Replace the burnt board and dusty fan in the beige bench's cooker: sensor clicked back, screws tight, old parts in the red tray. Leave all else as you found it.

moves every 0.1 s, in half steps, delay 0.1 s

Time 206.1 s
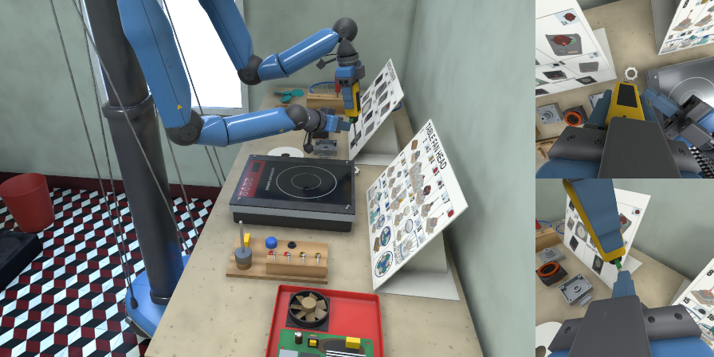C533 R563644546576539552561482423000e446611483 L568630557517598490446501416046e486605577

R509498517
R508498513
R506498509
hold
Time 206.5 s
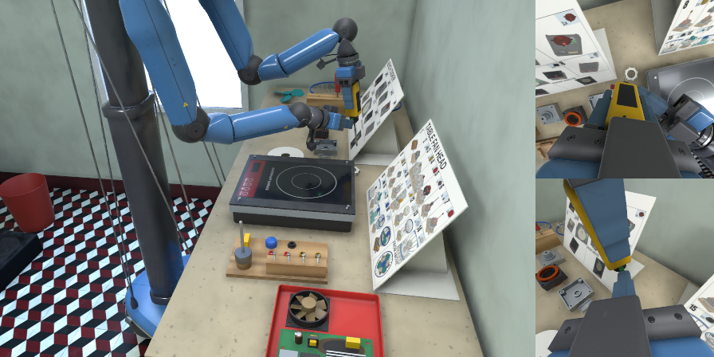C533 R566644550576539552561482423000e450610485 L568630557518598491446502416046e486605577

hold
hold
R494498489 L509480482500504498500
R486498478 L524460463501508494500
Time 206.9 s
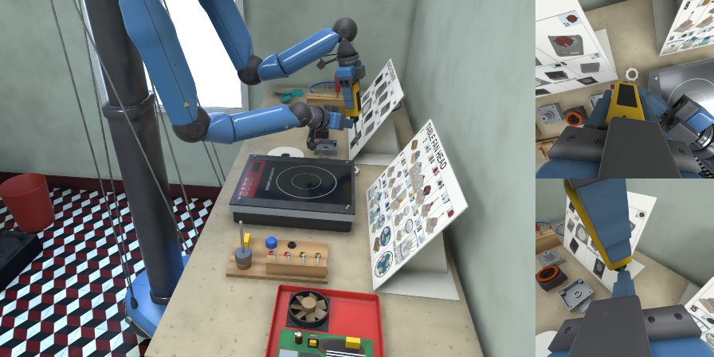C533 R566644551576539552561482423000e450610486 L568630557518598491446502416046e486605577

R482500475 L534442439502512489500
R486500478 L534436415502516489500
R492500487 L523448395501522494500
L507468383502526500500
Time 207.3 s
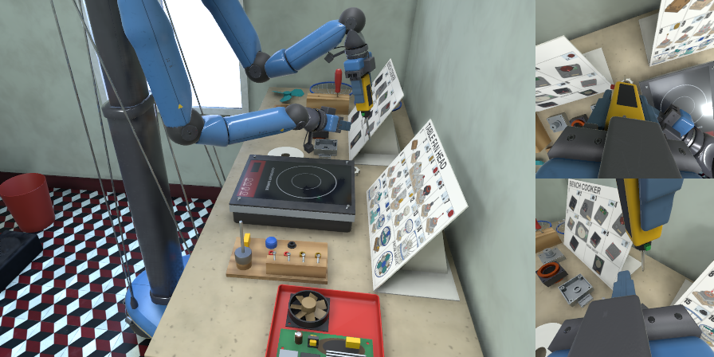C533 R563644546576539552561482423000e446611483 L575619545523597491439507421046e494600571

L490488380501528506500
L476504380500532512500
L466518384502532514500
L460524385504532513500
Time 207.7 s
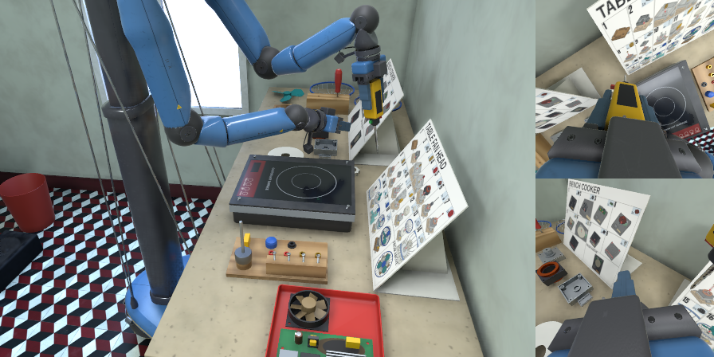C533 R563644546576539552561482423000e445611483 L574616518517598488423505436046e500594559

L456524386508534513500
L455520388510534510500
L454516396510534509500
L456512406511532504500
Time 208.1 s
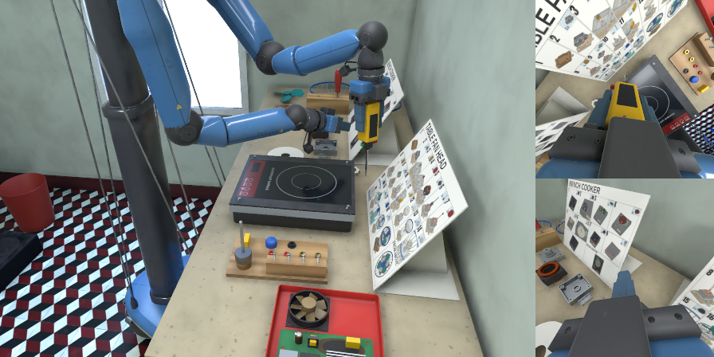C533 R563644546576539552561482423000e445611483 L565622493504600491409500458046e502586545

L460508422511526502500
L465506439508522501500
L475508460506516499500
L483508474502510500500
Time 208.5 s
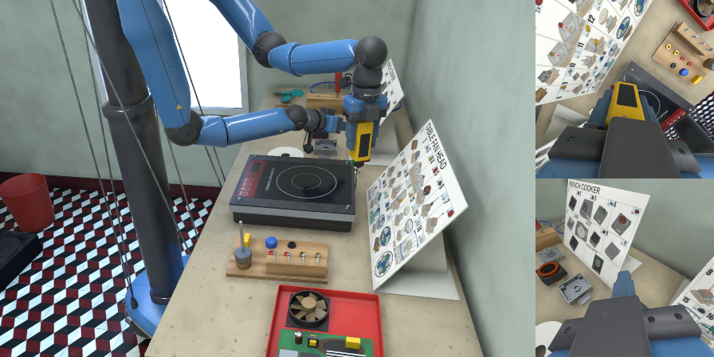C533 R563644545576539552561482423000e445611483 L557625475500600499402500478046e501577532

L492504489500506500500
L498500498500502500500
hold
hold
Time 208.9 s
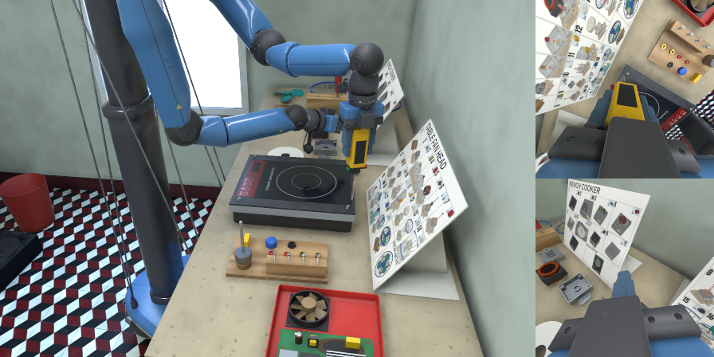C533 R563644546576539552561482423000e445611483 L554627471500600500401500483046e501575530

hold
L494500499
L488504498
L488508498
L492508499
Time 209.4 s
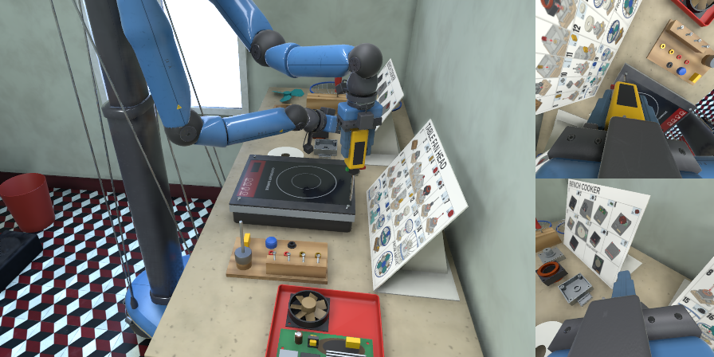C533 R563644546576539552561482423000e445611483 L553627471500600500401500483046e500576530

L496510501
L498510500
L500508500
L500504500
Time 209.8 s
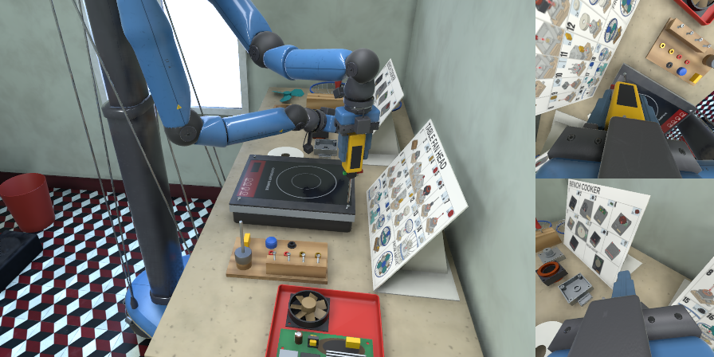C533 R563644546576539552561482423000e445611483 L552630471500600501401500483046e499577530

L498504500
L498504500
L498504502
L498502500
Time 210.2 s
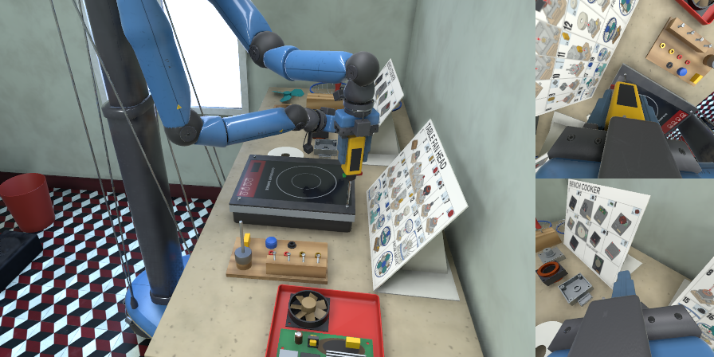C533 R563644546576539552561482423000e445611483 L552632471499600501401500483046e499577530

hold
L500506500
L500510500
L500514500
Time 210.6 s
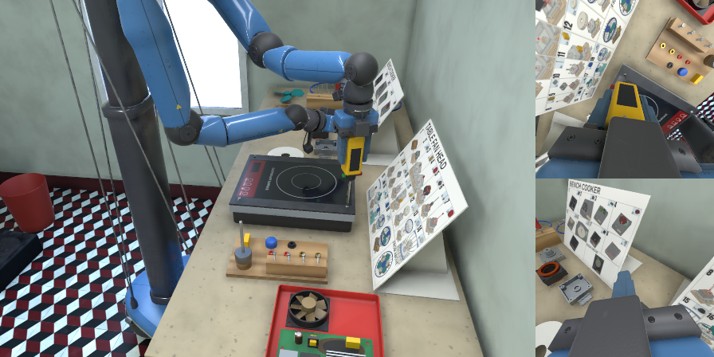C533 R563643546576538552561482423000e445611483 L552632471500600501401500483046e499577530

L500518500
L500522502
hold
hold
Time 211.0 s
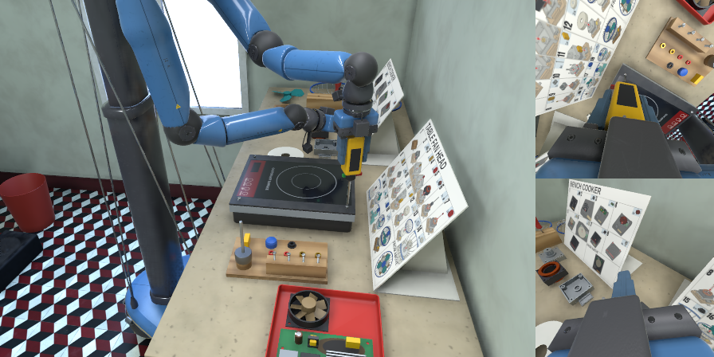C533 R562643546576538552561481423000e445611483 L552632471500600501402501483046e499576530

hold
hold
hold
hold
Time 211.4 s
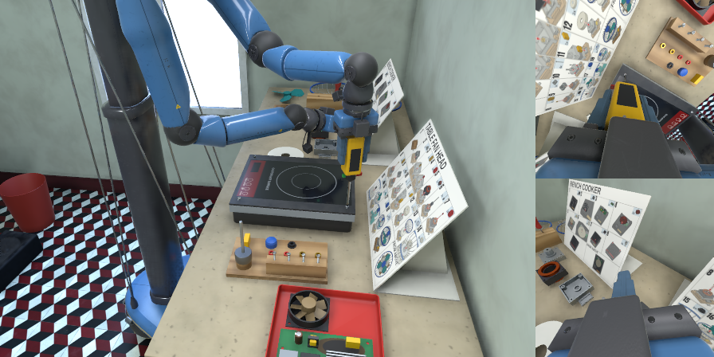C533 R562643546576538552561481423000e445611483 L552632471500600501402500483046e499577530

hold
hold
hold
L500520500
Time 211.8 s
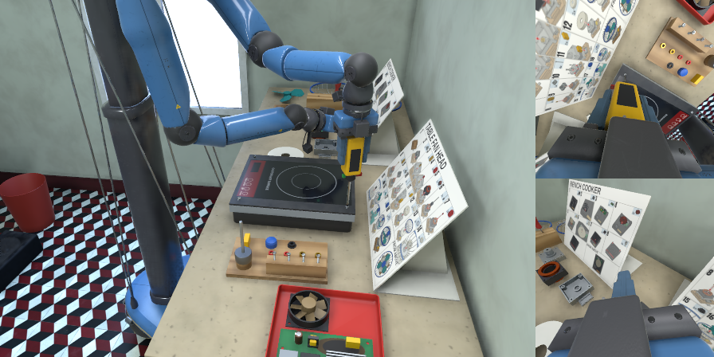C533 R562643546576538552561481423000e445611483 L552632471500600501402500483046e499577530

hold
hold
hold
hold
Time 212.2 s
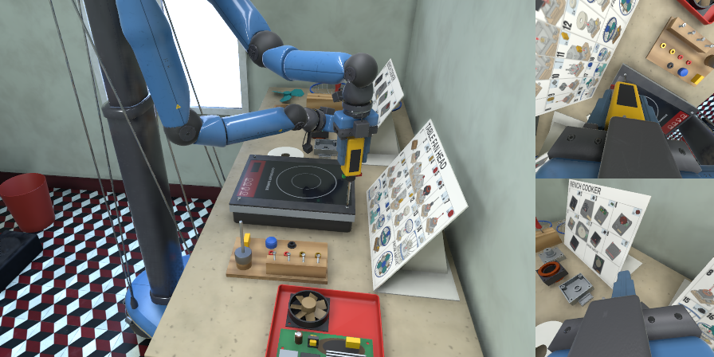C533 R562643546576538552561481423000e445611483 L552632471500600501402501483046e499576530

L500520502
hold
hold
hold
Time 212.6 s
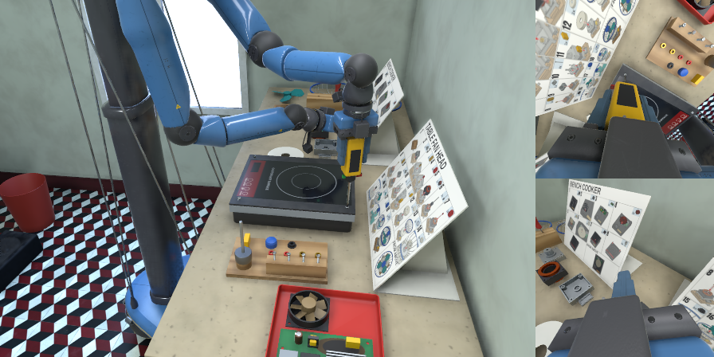C533 R562643546576538552561481423000e445611483 L552632471500600501402500483046e499577530

L500518502
hold
hold
hold
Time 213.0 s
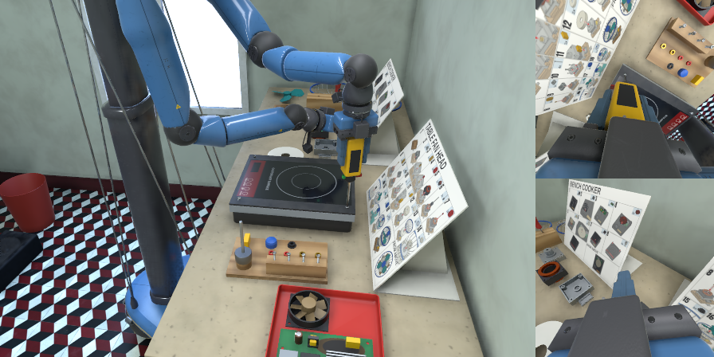C533 R562643546576538552561481423000e445611483 L552633471500600500402501482046e499577530

hold
L502520502
hold
hold
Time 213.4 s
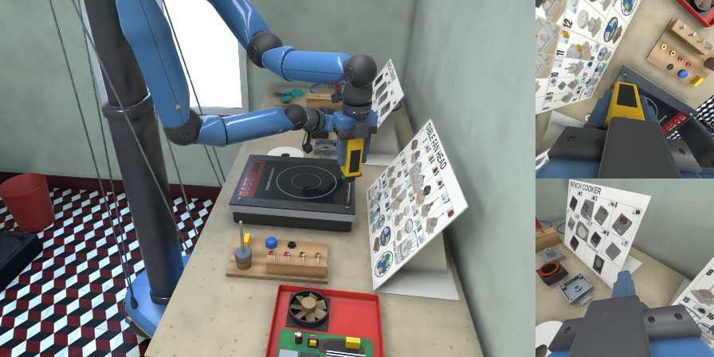C533 R562643546576538552561481423000e445611483 L552633471501600500402501480046e499577530

L500512500500502502500
L500504502500498500500
L500496502500496500500
R497500496 L500486500500496500500
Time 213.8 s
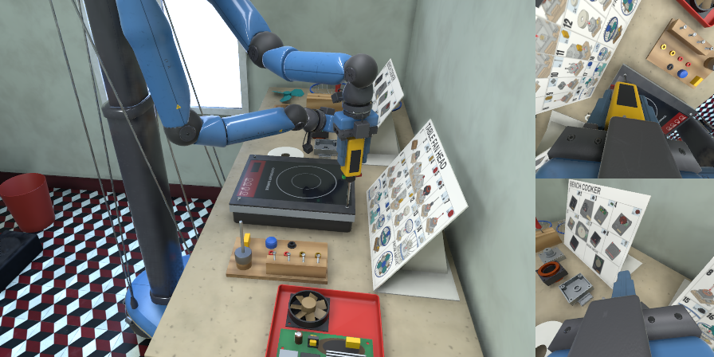C533 R563643546576538552561482423000e445611483 L552633471500600500402500480046e499577530

R485496486501504496500 L500470500502496500500
R474494478501508492500 L503454504
R479494483 L514460520500494500500
L533474541500484500500
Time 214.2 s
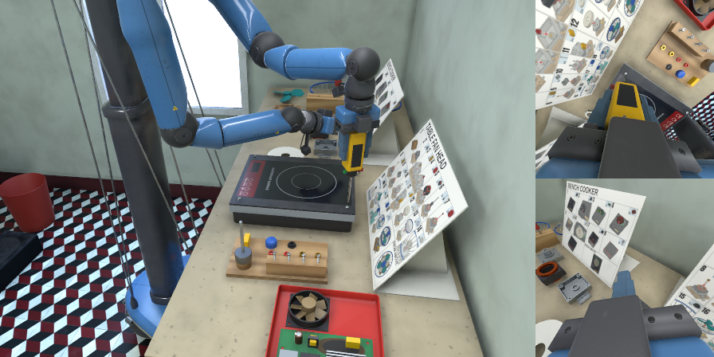C533 R560643543579536550559480421000e441612481 L552628471500600501403500477046e499577530

L556486568502474502500
L572490589502464502500
L574492601502456502500
L570490604502450502500
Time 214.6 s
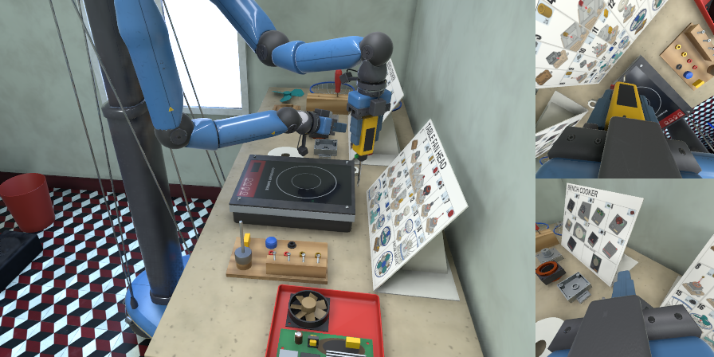C533 R559643542579536549558480421000e440612481 L563624485499600502409500459046e505578537

L567490596503448504500
L563492587501452504500
L550494569500464502500
L534496547500476500500
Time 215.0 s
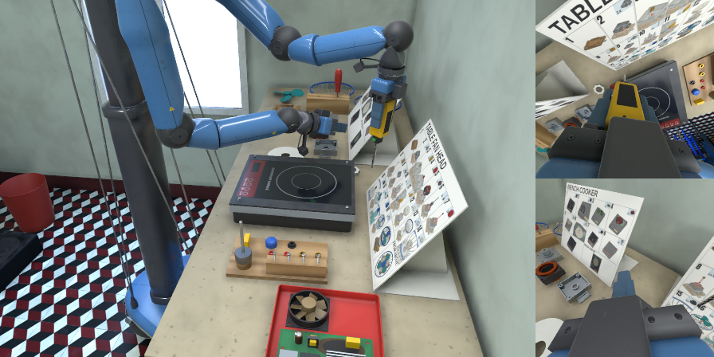C533 R559643542579536549558480421000e440612481 L579622507495600502431498428046e514576546

L518498523500488500500
hold
hold
hold
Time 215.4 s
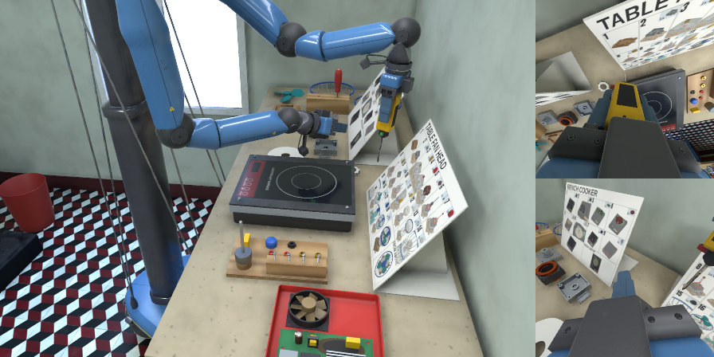C533 R560643542579536549558480421000e440612481 L583622513495600501439498420046e516575550

hold
hold
B496504496
B490511490
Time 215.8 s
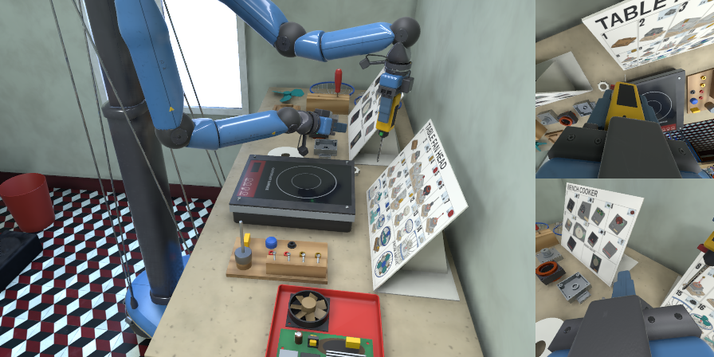C533 R559643542579536549558480421000e440612481 L583622513495600501439498421046e516575550

B484518483
L493492507 B478524476
B473530471
B469534467
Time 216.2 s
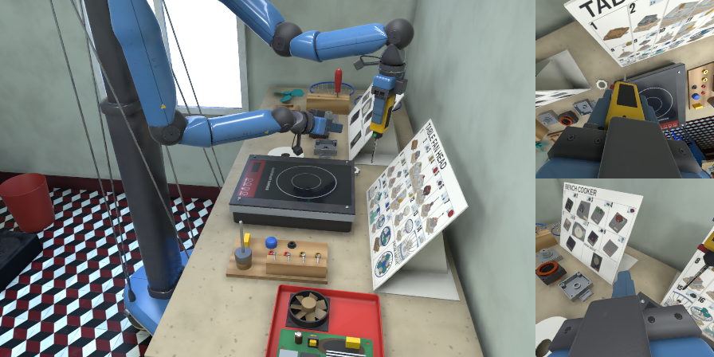C533 R555643543582536545554480418000e432612488 L577623513495600502435498424046e512575553

B467537465
B467538464
B468537464
B470534466
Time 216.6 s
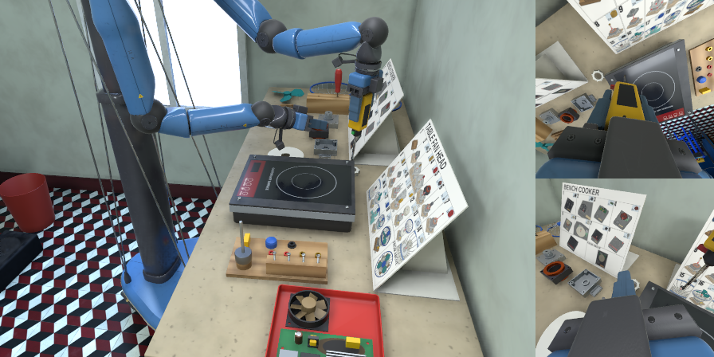C533 R543643548586536536545480413000e416612506 L562622516495600502428498431046e502575562

B474530471
B478524476
B483518482
B490511489
